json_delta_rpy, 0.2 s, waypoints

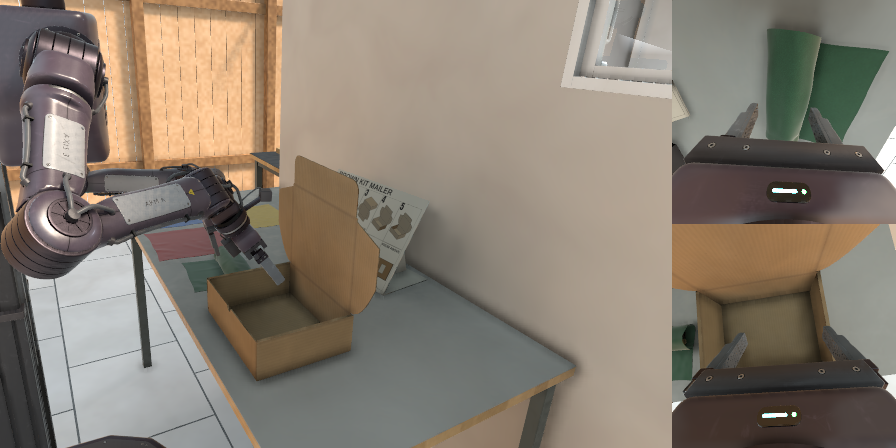R 416 -227 1005, 56 0 -83, 0 -100 0, 110. L 451 179 884, 22 0 -98, -98 0 -22, 73. Base. Camera 73 -1120 1461, 46 82 -34, 88 -47 6

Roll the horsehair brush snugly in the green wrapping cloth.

{"right": {"position": {"x": -0.1, "y": 0.2, "z": 0.1}}, "left": {"position": {"x": 7.5, "y": -0.5, "z": -0.4}, "rotation": {"roll": 0.0, "pitch": 6.3, "yaw": 0.0}, "grip": 0.70}}
